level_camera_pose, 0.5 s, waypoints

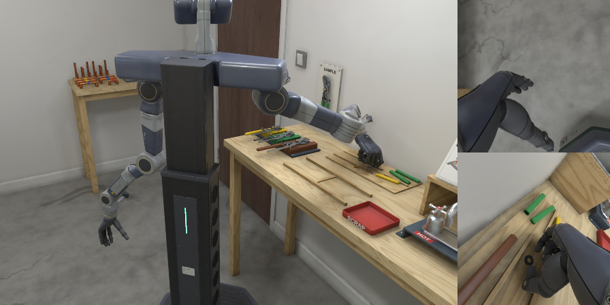R 593 746 1519, -1 100 0, 62 1 -79, 15, tips 17 26 106, 17 68 108, 6 43 74, -10 41 66, -21 39 60. L -504 1116 1506, 42 88 -22, 79 -48 -39, 96, tips 15 12 123, 21 -106 124, 4 -106 125, -13 -107 122, -28 -104 102. Base. Camera 1612, 0 41 91, 100 0 0
R648687630499600500562501421015t500500500i500500500m500500500r500500500l500500500 L374779627542588478579452461096t500500500i500500500m500500500r500500500l500500500 B500500500

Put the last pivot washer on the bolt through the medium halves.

R648689630499600500562501421012t500504500i500497500m500500499r499500500
